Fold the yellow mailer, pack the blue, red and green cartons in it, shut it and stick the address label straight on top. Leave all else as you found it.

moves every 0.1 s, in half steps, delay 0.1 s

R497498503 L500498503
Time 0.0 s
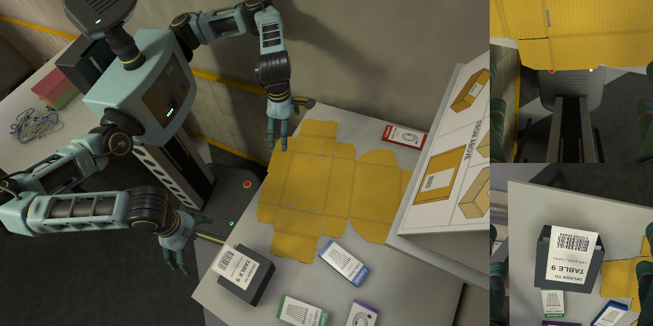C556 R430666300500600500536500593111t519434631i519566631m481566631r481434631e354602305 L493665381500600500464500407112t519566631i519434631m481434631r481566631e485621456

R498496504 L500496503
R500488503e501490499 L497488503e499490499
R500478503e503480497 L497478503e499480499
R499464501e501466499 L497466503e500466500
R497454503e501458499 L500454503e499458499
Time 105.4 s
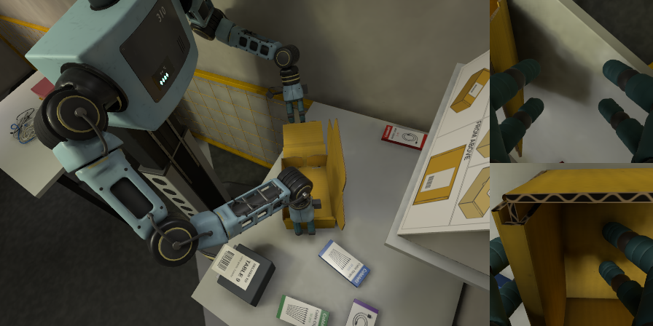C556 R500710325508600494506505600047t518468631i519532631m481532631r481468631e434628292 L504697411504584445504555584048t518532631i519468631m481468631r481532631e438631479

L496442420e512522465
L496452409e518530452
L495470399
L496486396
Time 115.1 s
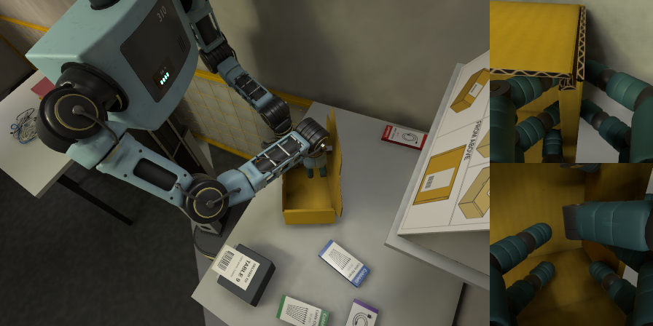C556 R513699366506598521503479598029t518477631i519523631m481523631r481477631e448629312 L502706375526594479505521598006t519514629i519492628m481491627r481513629e444643449

Lt500511501i500485502m500486503r500512501
Rm500500499 Lt500512501r500514501
Lt500507501i500488502m500489503r500510501
Rm500499500 Lt500503501m500494502r500504501
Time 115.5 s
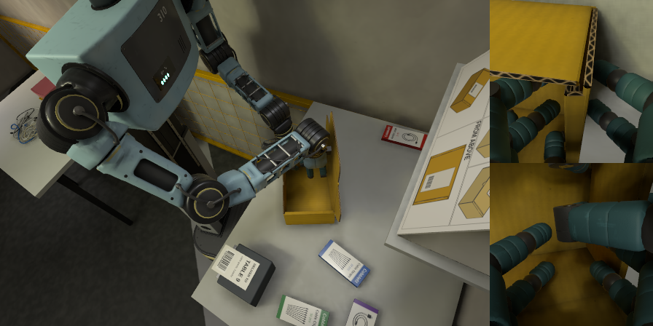C556 R513699366506598521503479598030t518477631i519524631m481524631r481477631e448629312 L502706375526594479505521598027t519524630i519481629m481480629r481523630e444643448

Ri500499500 Lt500500501i500496501m500496501
R500498500
hold
R500496500
R498486501
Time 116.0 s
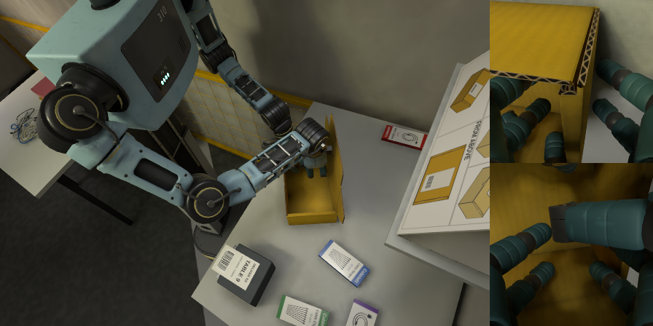C556 R514699366506598521503479598030t518477631i519523631m481523631r481477631e449629313 L502706375526594479505521598037t519526631i519474631m481474631r481527631e444643448

R498472501
R497460499
R497456497
R496452489
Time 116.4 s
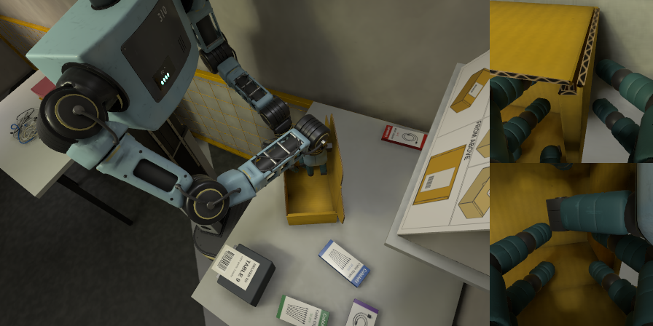C556 R514695367506598521503479598029t518477631i519523631m481523631r481477631e449629311 L502706375526594479505521598037t519526631i519474631m481474631r481527631e444643448

R496454480
R497466482
hold
hold
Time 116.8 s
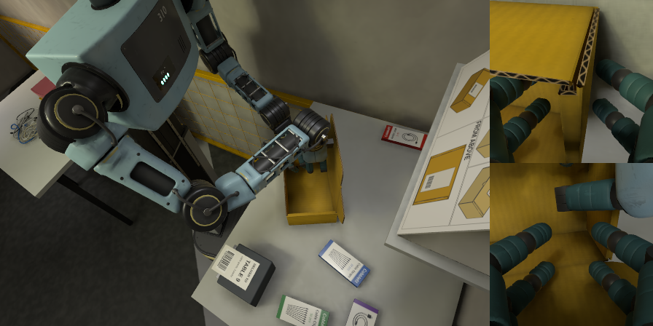C556 R513687364506598521503479598029t518477631i519523631m481523631r481477631e448628307 L502706375526594479505521598037t519526631i519474631m481474631r481527631e444643449

hold
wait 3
L496500501
hold
R496498500
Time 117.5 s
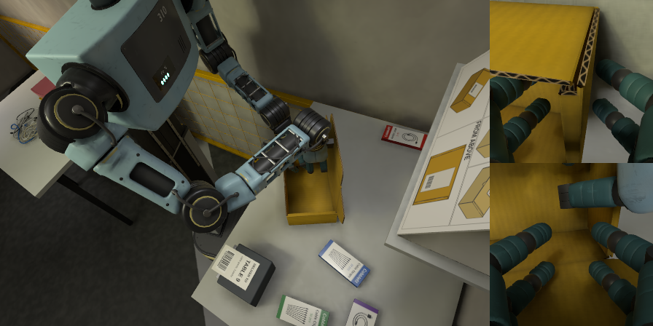C556 R513687364506598521503479598029t518477631i519523631m481523631r481477631e448627307 L502707375526594479505521598037t519526631i519474631m481474631r481527631e444643449

hold
hold
hold
R488488481499500498500t500494500i500505500m500505500r500494500 L499498503t500495500i500504500m500504500r500495500
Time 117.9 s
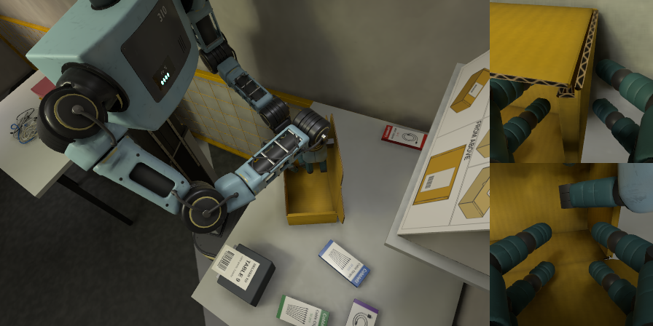C556 R513687364506598521503479598029t518477631i519523631m481523631r481477631e448627307 L502707375526594479505521598037t519526631i519474631m481474631r481527631e444643449

R476478460499500496500t500482500i500517500m500517500r500482500 L498498507
R466472436496502495500t500476500i500524500m500524500r500475500e465494434 L499498509499498498500t500495500i500504500m500504500
R463476422495500493500r500480500 L497498510499496498500t500495500i500504500m500504500r500495500
R466488414495500493500 L499498509t500495500i500504500m500504500r500496500
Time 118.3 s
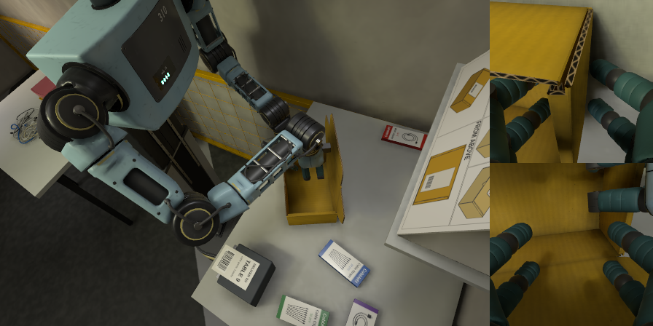C556 R510683356509598519503481598065t518458632i519540632m481540632r481460631e445627301 L502706376527594479504521598028t519521631i519478631m481478631r481522631e444643449

R470498408495500493500 L500498511500496500500t500495500i500504500m500504500r500495500
R474504407495500493500 Lt500495500i500504500m500504500r500496500
R474504407495500493500 Lt500495500i500504500m500504500r500496500
R476504411495500493500 Lt500495500i500504500m500504500r500496500
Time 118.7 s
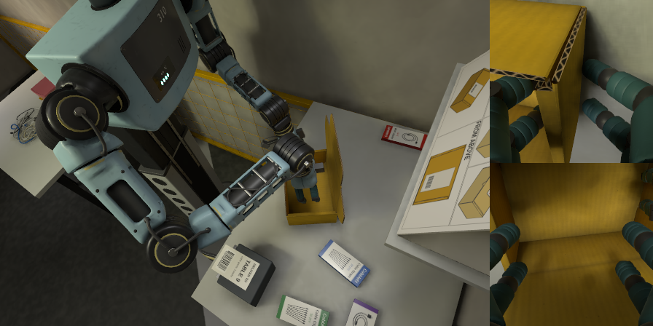C556 R505683340513598517502483599078t518452631i519547631m481547631r481452631e436625289 L502706377527594479502521598017t519515631i519482631m481482631r481517631e443643450

R477504414495502493500 Lt500495500i500504500m500504500r500496500
R480504428496502495500 Lt500494500i500504500m500504500r500496500
R481502445497502497500 L498500501500502500500t500500499i500504500m500499500r500496500
R472500468497510499500 L499500498500510500500t500501499i500499500m500499500r500496500
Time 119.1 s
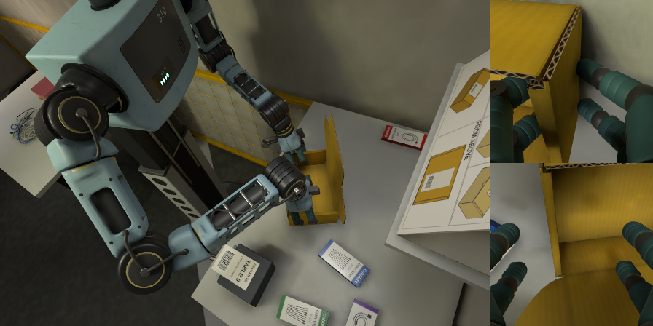C556 R501683326517597514502485599079t518452631i519548631m481547631r481452631e427622280 L502706377527594479502521598009t519510632i519486631m481485631r481513631e443643451

R461500483497520499500 L502500495500520500500r500496500
R445500492500530500500 L503500490500530500500i500499500r500496500
R434500496500536500500 L504498483500536500500t500489496i500517493m500517493r500485493
R426500497500542500500 L505498479500542500500t500479489i500534481m500532482r500470480
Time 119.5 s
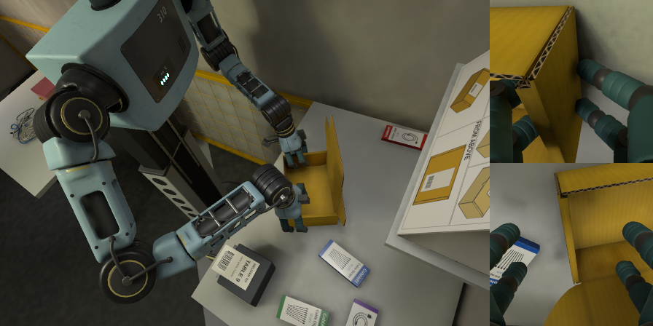C556 R494684322519597511514486598079t518452631i519548631m481547631r481452631e421620276 L502706376524594476514521597011t519511631i519484631m481484631r481510631e446643451

R422500498500544500500 L505498474500546500500t500473482i500543468m500540470r500461467
R421500501500546500500 L506498472500546500500t500475483i500540470m500539471r500463469
R422500505501546502500 L505498468497546499500t500476484r500464470
R428498507501544502500 L503498469498544501500r500464471
